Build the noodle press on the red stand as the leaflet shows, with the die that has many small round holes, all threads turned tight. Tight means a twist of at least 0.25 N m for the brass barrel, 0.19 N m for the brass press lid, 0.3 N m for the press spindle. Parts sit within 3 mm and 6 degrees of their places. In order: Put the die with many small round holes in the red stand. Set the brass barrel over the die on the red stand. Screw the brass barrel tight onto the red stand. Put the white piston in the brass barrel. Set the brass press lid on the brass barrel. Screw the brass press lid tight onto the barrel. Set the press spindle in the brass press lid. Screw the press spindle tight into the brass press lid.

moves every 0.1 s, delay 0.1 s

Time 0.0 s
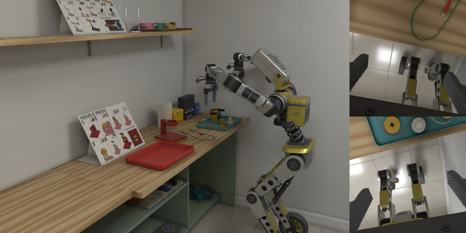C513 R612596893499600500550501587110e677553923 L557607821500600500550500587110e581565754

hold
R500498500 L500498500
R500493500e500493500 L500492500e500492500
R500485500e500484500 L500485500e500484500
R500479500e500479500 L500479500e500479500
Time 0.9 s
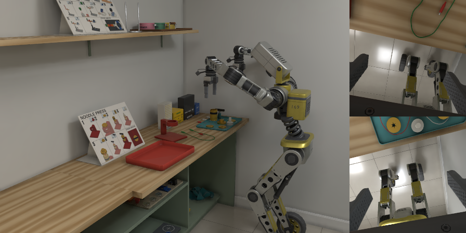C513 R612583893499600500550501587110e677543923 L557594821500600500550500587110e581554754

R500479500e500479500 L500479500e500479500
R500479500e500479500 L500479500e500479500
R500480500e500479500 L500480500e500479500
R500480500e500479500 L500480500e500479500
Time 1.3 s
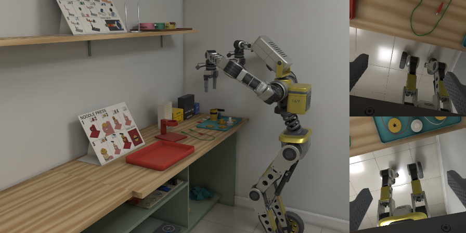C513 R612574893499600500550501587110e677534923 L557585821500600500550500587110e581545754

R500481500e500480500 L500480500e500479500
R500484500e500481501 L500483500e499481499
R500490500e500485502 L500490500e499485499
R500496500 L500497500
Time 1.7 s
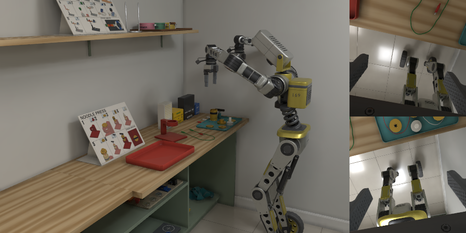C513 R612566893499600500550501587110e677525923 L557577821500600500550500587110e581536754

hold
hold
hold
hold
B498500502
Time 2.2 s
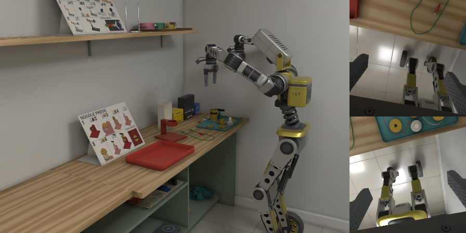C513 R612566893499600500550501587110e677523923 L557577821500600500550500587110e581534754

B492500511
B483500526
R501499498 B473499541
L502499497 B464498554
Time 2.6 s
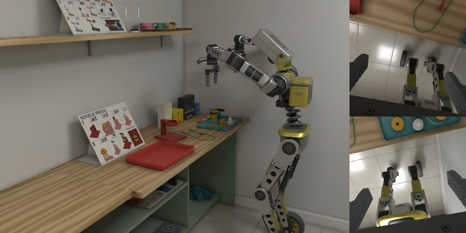C513 R612566890500600499547501588110e676523921 L560577815500600499547500588110e586534749

B458497563
R500499499 L501499499 B454497570
B452497572
B452497572
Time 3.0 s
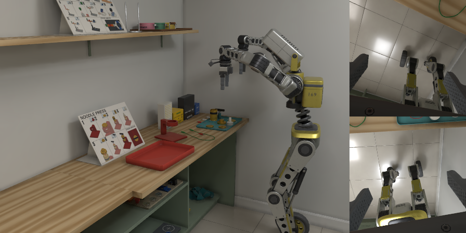C513 R616566869500600500530501595110e673523912 L578577786500600500530500595110e616535726

B455497567
B461498559
B468498549
R499501502 B477499536
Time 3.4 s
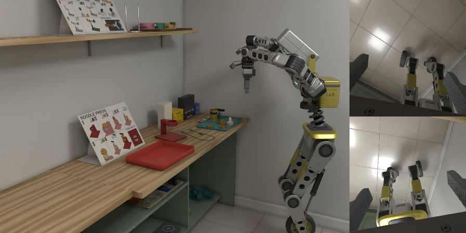C513 R625566847500600500510500599110e672523900 L605577758500600500510500599110e654535707

B487500521
B497500509
R498501501 L497501502 B508500512
B519500525
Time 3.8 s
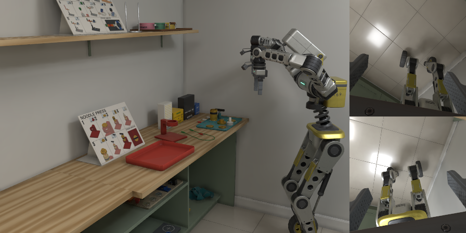C513 R629566840499600500503500600110e672523897 L616577749500600500503500600110e668535702

L499501499 B529501542
R498500498 B537502555
R499500498 B543503564
L500500499 B547503569
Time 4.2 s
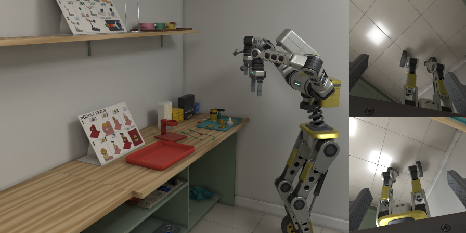C513 R614566829500600499492501600110e650523890 L611577738500600500491500600110e669535696

B548503571
R500500499 B546503568
B541503562
B534502552
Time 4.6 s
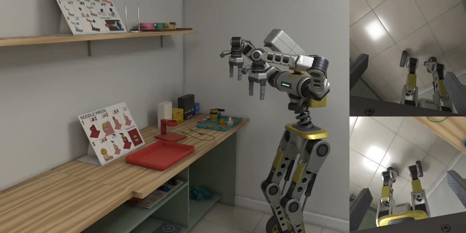C513 R591566804500600499471501596110e614523871 L607577714500600500471500596110e672535686

B526501540
L500499501 B516500525
R501500502 B507500508
R501499503 L500499502 B507500491
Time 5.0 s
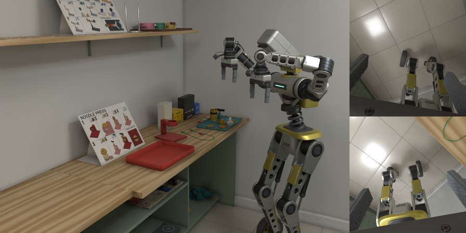C513 R580566786500600500459500591110e594523856 L607577700500600500459500591110e676535680

B515500475
B526499460
L496502500 B536498447
R498501501 B543498438
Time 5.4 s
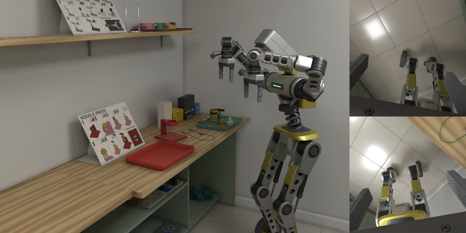C513 R575566791500600499465500594110e593523860 L596577703500600500465500594110e662534678

B547498432
B549497429
B547497430
B543497436
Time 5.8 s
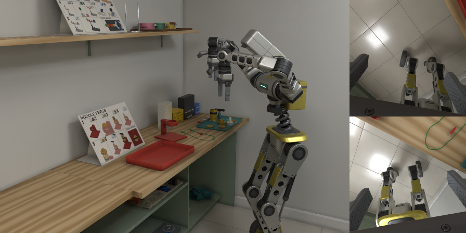C513 R557566806500600499484500599110e589523870 L560577715500600500484500599110e620534678

B537498445
B528498457
B518499472
L502499499 B508500488
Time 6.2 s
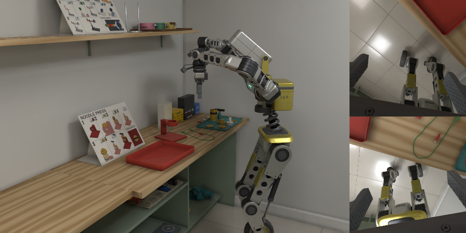C513 R545566822500600499501501600110e587523879 L532577732500600500501500600110e586534685

R502499498
hold
hold
R499501501
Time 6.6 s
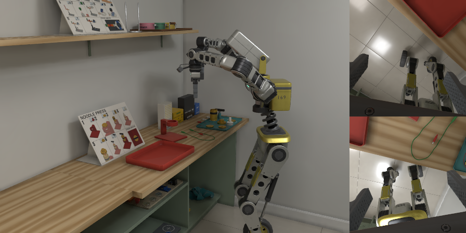C513 R544566823500600500503501600110e587523880 L529577734500600500503500600110e582534686

L500500500
hold
hold
hold
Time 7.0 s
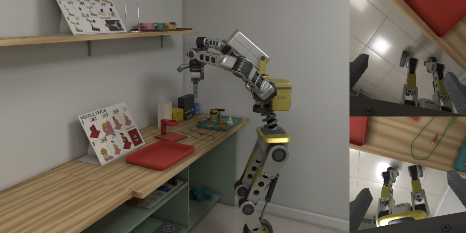C513 R544566824500600500503501600110e587523880 L529577734500600500503500600110e582535686

R499506507500503500500
R497513516501507500495
R494521526500512500500
R493527534500515500497
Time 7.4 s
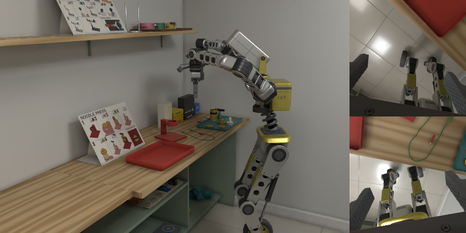C513 R543570828500600500510500599105e587525883 L529577734500600500503500600110e582535686

R492534542500518500500e510517526
R491537546500521500496e512518526
R493539547500522500500e513521526
R495540547500522500496e513525526
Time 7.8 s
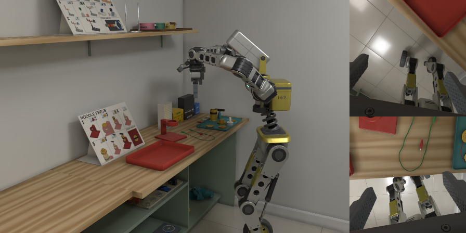C513 R539585846500600500538500592098e591532894 L529577734500600500503500600110e582534686

R499540546501522500500e513533528
R504541545501522500496e514540529
R510542544500522500500e521540528
R514542543500522500496e526539525
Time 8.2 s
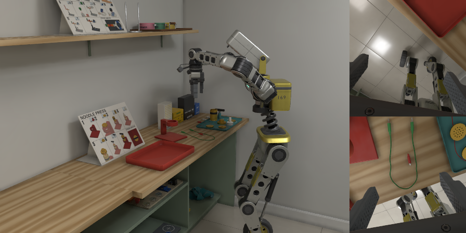C513 R539603866500600500566500575090e597546906 L529577734500600500503500600110e582535686

R519542540501522500500e530537521
R523542538501521500496e535536518
R527542536500521500500e537536514
R529541535500521500496
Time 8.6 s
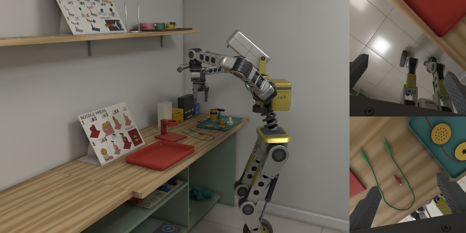C513 R547621883500600500587500550082e609562916 L529577734500600500503500600110e582535686

R529542534500520500500
R528543532501519500500
R523544526501515500500
R517544519500511500500
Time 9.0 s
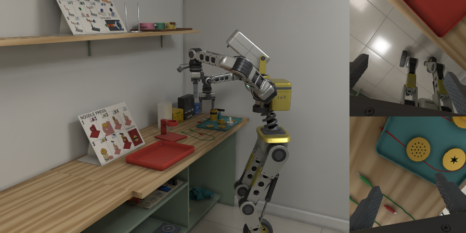C513 R559640898500600500598500522078e626575919 L529577734500600500503500600110e582535686

R510543512500507500500
R505541506
R502532502500501500500
R500522500
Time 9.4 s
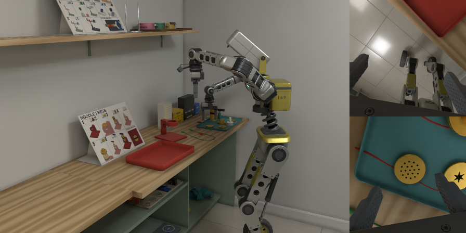C513 R563658902500600500599500514078e629577919 L529577734500600500503500600110e582535686

R500511499
hold
hold
hold
hold
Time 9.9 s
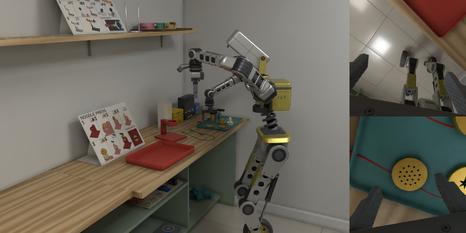C513 R563662902500600500599500513078e626576919 L529577734500600500503500600110e582535686

hold
R501505502
R502510504501500500500
R502512504
R502512502
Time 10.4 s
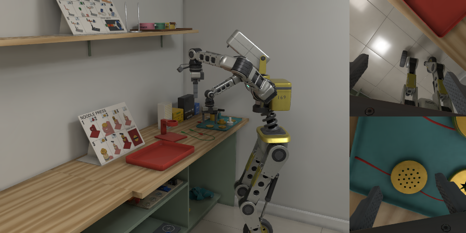C513 R564664903500600500599500513078e626576919 L529577734500600500503500600110e582535686

R501511501
R500508501
R500504500
hold
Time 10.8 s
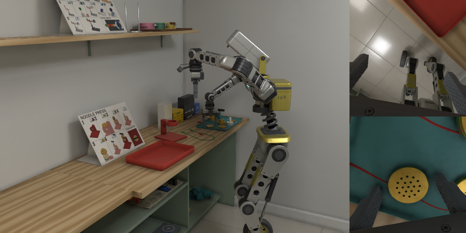C513 R564668904500600501599500513078e624576919 L529577734500600500503500600110e582535686

hold
hold
R500500500500500501467
hold
hold
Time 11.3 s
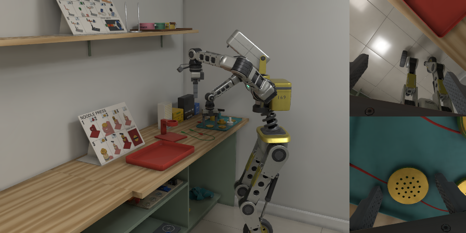C513 R564669904500600501599500513063e624576919 L529577734500600500503500600110e582535686

hold
R500495500
R500486500
R499474500499500500500
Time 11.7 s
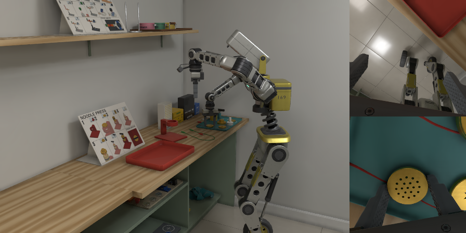C513 R564667904499600500599500513056e625576919 L529577734500600500503500600110e582535686

R500462500
R498455498500499500500
R495453495500497500500
R486458488500493499500
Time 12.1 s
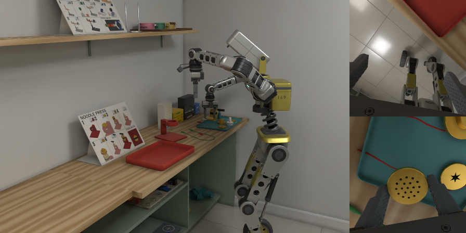C513 R564651903499600500599501514056e632577919 L529577734500600500503500600110e582535686

R473465477500487499500
R461473468500481500500
R455479463500479500500e445484495
R454484461500478500500e443487490
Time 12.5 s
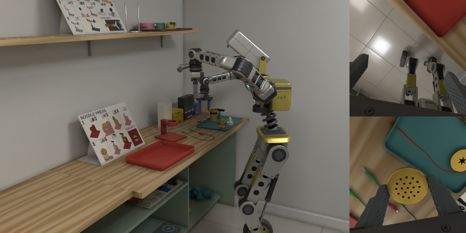C513 R549636890500600500592500539056e614571918 L529577734500600500503500600110e582535686

R454486460500477500500e443486484
R454488459500476501500
R454489458500476501500
R455491457500476500500
